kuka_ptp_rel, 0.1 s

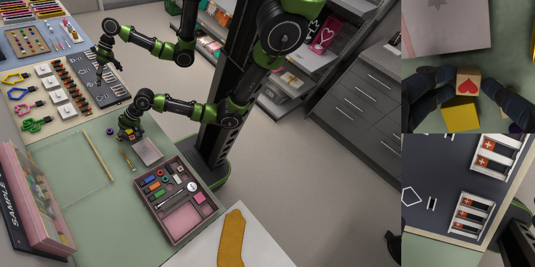R joints 32 -6 117 34 -90 124, 422 -361 958, 0 0 -100, -87 -50 0, 126, tips 0 -75 146, 12 74 147, -12 74 147. L joints -37 0 97 -23 -63 -143, 457 -16 877, 0 0 -100, 100 -8 0, 26, tips 0 22 146, 12 -21 147, -12 -20 147. Torso joints 730. Base. Camera 612 554 1730, -43 -41 -80, -83 54 16

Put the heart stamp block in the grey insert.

L: GRIP(15.9)
L: SET_thumb({thumb_x 0.0, thumb_y -1.8, thumb_z 0.0})
L: SET_index({index_x 0.0, index_y 1.9, index_z 0.0})
L: SET_middle({middle_x 0.0, middle_y 2.1, middle_z 0.0})
